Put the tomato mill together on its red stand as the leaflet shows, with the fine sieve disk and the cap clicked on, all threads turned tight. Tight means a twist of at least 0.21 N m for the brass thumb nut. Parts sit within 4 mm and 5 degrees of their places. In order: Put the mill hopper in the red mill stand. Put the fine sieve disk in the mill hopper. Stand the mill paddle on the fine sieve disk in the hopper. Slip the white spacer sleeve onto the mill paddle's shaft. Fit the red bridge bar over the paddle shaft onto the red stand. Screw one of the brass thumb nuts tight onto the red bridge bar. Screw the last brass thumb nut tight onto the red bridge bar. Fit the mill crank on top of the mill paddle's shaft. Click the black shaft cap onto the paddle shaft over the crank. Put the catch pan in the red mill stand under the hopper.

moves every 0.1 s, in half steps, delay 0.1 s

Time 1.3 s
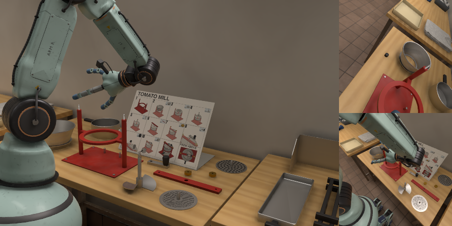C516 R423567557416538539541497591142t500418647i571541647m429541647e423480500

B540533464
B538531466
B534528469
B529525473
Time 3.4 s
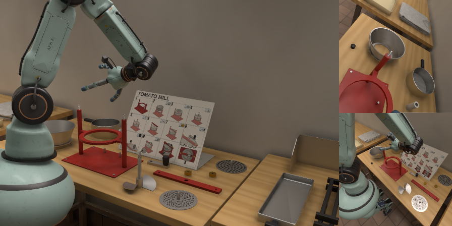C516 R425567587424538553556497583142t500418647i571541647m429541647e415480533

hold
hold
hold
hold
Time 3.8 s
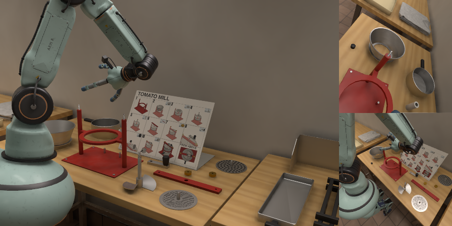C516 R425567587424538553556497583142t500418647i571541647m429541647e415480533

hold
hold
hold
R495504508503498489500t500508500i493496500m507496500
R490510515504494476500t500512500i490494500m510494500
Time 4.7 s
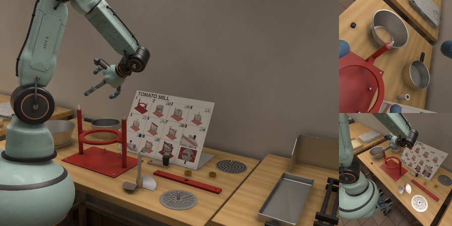C516 R422570592433555550546479586117t500432647i557533647m443533647e407478531

R478522534506480452500t500506500i490494500m510494500
R477524535506476452500t500507500i490494500m510494500
R477524535506474452500t500508500i490494500m510494500
R476526538505470453500t500508500i490494500m510494500
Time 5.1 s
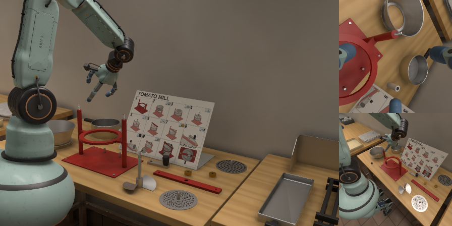C516 R418576599449575542520463591094t500440647i546526647m454526647e398475528

R474528541504466456500t500508500i490494500m510494500
R471532545507460456500t500508500i489494500m511494500
R468538552508452458500t500509500i489494500m511494500
R464542557507446461500t500511500i489494500m511494500
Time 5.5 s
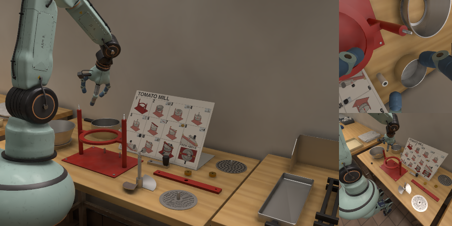C516 R412583608466588533481459589069t500450647i534519647m466519647e396475527

R463546562509438469500t500512500i490494500m510494500
R462548565511432479500t500512500i495497500m505497500
R462550565510432489500t500512500i496498500m504498500
R464546561506434499500t500509500
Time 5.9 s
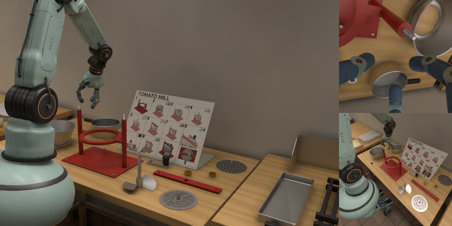C516 R404594621471592524435462565044t500465647i524514647m476514647e399479540

R468542556505438504500t500507497i488493495m512493495
R471540552503442510500t500505500i499499500m501499500
R473538549504446514500t500508498i490494496m510494496
R475536548506450518500t500501501i505503502m495503502
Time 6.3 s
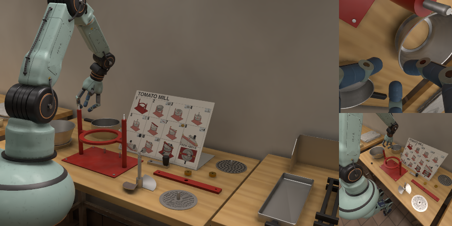C516 R397603633458590510414457529029t500474646i518510645m482510645e404488559

R477534544505454520500
R480530537505460520500
R484522528505470516500
R488514519503480512500
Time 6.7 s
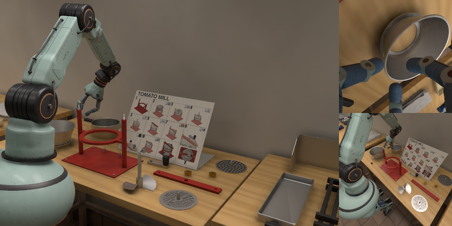C516 R392610641445583497417445499034t500475646i521512646m479512646e408502575

R493508509502490508500
hold
hold
hold
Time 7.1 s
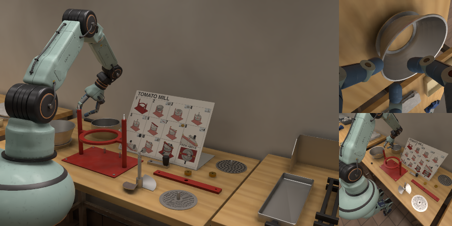C516 R391611643441581495420441492035t500474646i522513647m478513647e409507580

R501500502
hold
R500500500
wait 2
R488518500
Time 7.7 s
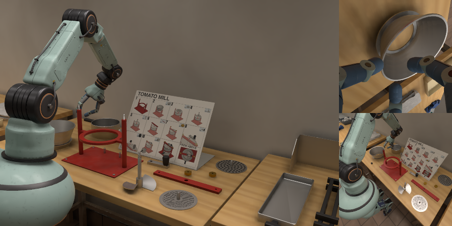C516 R391611643441581495420441493035t500474646i522513647m478513647e409506580

R477536500t500505498i492495497m508495497
R466554502t500502500i498499500m502499500
R462566502t500508498i490494496m510494496
R465566500t500500501i502501501m498501501
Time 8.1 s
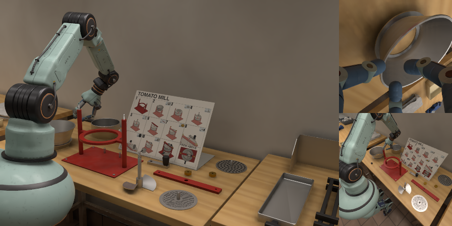C516 R385620643441581495420441493027t500477645i518510646m482510646e408509582

R473556498
R480544498
R486532499
R493518500
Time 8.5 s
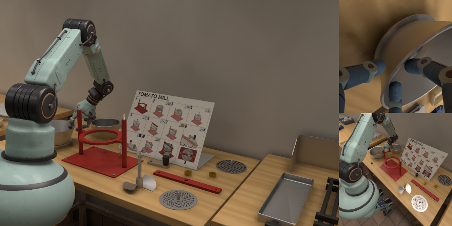C516 R380631643441581495420441493028t500478646i519511646m481511646e406515588

hold
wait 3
Rt500504500i496498500m504498500
hold
Rt500504500
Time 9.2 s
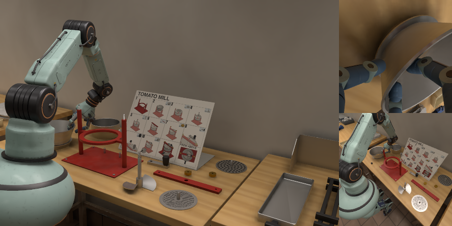C516 R379633643441581495419441493028t500478646i519511646m481511646e405517588

Rt500504500i496498500m504498500
Rt500504500i496498500m504498500
Rt500504500i496498500m504498500
Rt500504500i496498500m504498500
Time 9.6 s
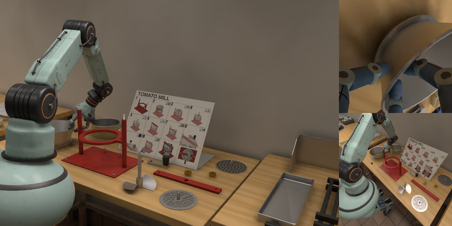C516 R379633643441581495419441493017t500484646i514508646m486508646e405517588

Rt500504500i496498500m504498500
Rt500499500i496497500m504497500
Ri496497500m504497500
Ri496497500m504497500
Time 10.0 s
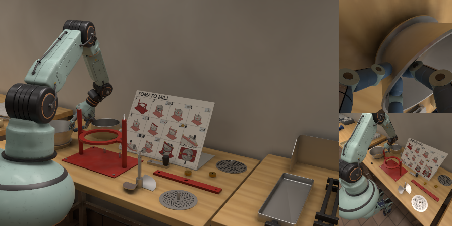C516 R379633643441581495419441493008t500487647i510506647m490506647e405517588

Ri496497500m505497500
Rt500501500i499499499m502499499
Rt500513494i485491489m516491489
Rt500524486i472484475m528483475
Rt500529480i465481466m535480465
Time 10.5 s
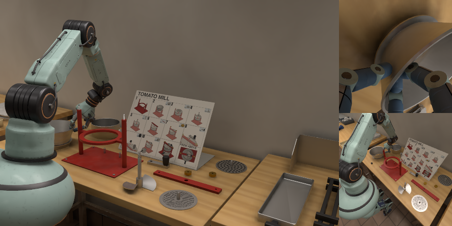C516 R379633643441581495419441493001t500488646i506503646m495503646e405517588

R502488499499498503500m533481466
R502468499499498505500t500527482
R502448499500500507500
R503430498500500512500i467481467
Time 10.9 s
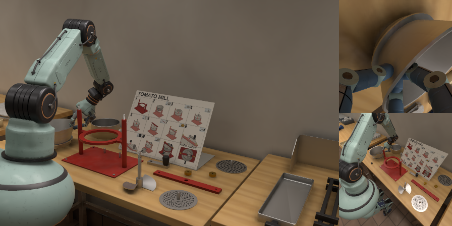C516 R379628643440580494421439492000t500489645i505503645m495504645e406516588

R502432499498500513500m533480466
R502446499497500511500
R502468499498500508500
hold
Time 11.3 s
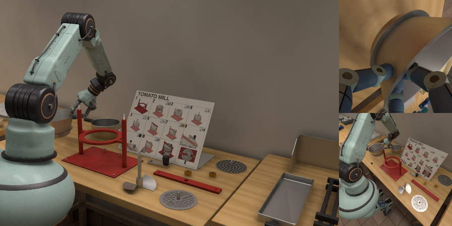C516 R379616643435576494425435493000t500489645i505503645m496504645e406510583

R501496502
Rt500526483m533479466
R500498500
R505486497500500504500
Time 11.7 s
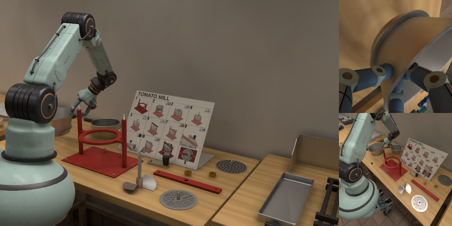C516 R379615643434575493425434493000t500489645i505503645m496504645e406510583

R514464492500498504500
R522440487
R528420481499498503500m533479465
R533404478
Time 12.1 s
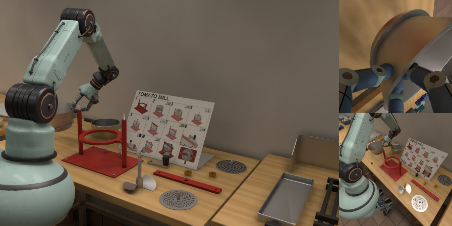C516 R383606641434575493426433492000t500489645i505503645m496504645e407506580

R537398476498498504500
R537398476498496504500
R538400477
R539402476500496504500
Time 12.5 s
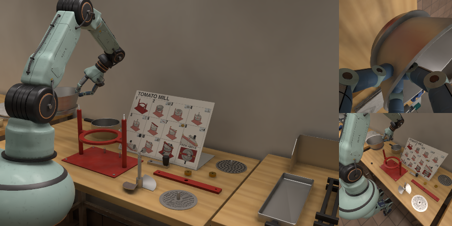C516 R391584636434574492426433491000t500489645i505502645m496504645e408496569

R546404472499496505500
R557412466498494504500
R567426460498494504500i466482467
R577448454499494505500
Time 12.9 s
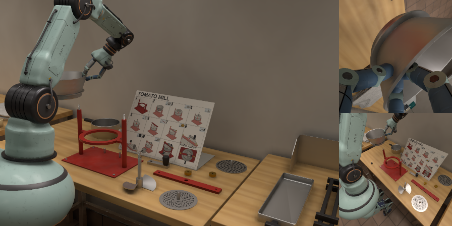C516 R402565629433574490427432489000t500489645i505503645m496504645e409490561

R588472448499494505500m533479464
R591494446497494507500
R593510445496492505500
R591524446498492504500t500525484
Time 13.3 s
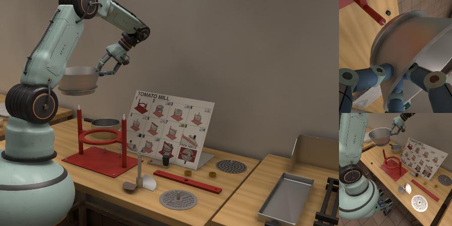C516 R420560618432572487429430487000t500489645i505503645m496504645e414490557

R589534447499492505500
R586546449499494505500
R581556452498494504500
R562572463
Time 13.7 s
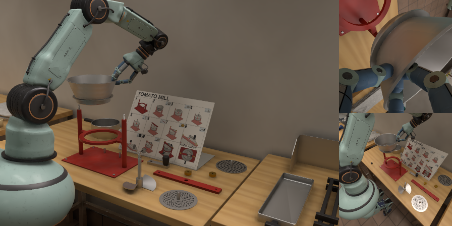C516 R439568606431570483432429484000t500489645i505503645m496504645e424494557

R536592478499496503500
R515604491
R503602498
R500586500m533479463
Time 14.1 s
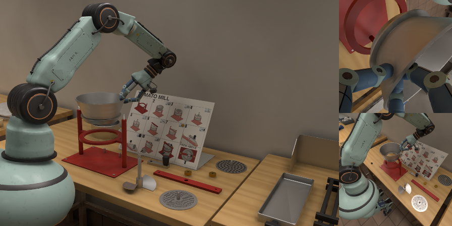C516 R446587602430569481433428483000t500489645i505503645m496504645e432501560

R500560500
R500534500
hold
hold
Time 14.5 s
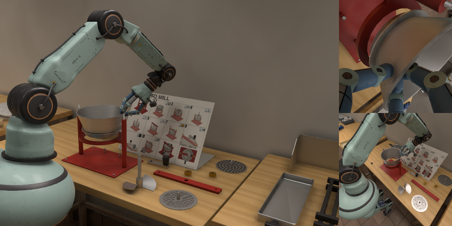C516 R446599602431570481433428483000t500489645i505503645m496504645e436507564

hold
R500498500
Rm534478463
hold
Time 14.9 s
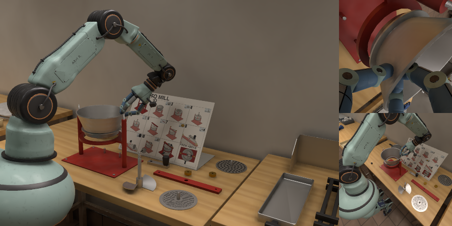C516 R446599602431570481432428483000t500489645i505503645m496504645e435507564

hold
R500504500495500508500
R503510501494500513500m534478462
R503512501495500515500
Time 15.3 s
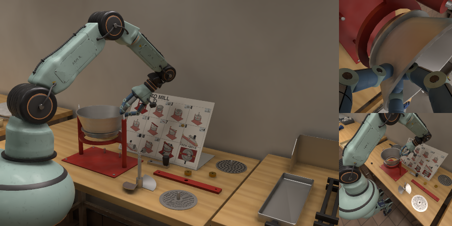C516 R446600602429568480434426484000t500489645i505503645m496504645e436508564

R503510501496500512500
R502512499496500509500
R503514501t501525485
R505512501t501525485
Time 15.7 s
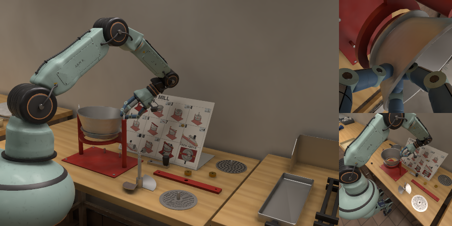C516 R446603602425562479439422486000t500489645i505503645m496504645e439513567

R508508502500500500500t501525485
R504506500501500497500t501525484
R496506498503500493500t501525484
R489506497504500491500
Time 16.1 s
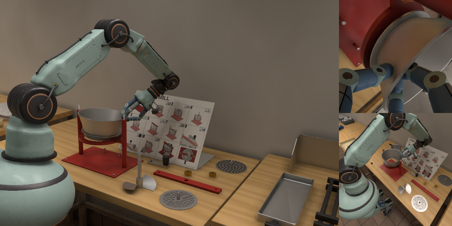C516 R447605602426564479438423485000t500489645i505502645m496503645e440514567

R486504497502500492500
R491506496501500495500
R496506498m534478461
hold
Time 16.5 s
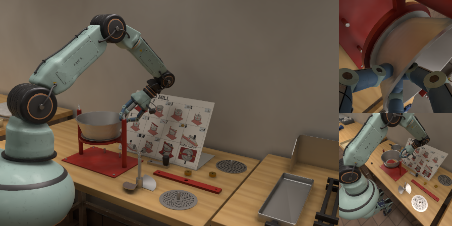C516 R445607601431569480433428484000t500489645i505502645m496503645e437510566

R498500501
hold
Rt501525485
R500500500500500500500t501519489i473485477m528482473
Rt500507497i490494494m511493493
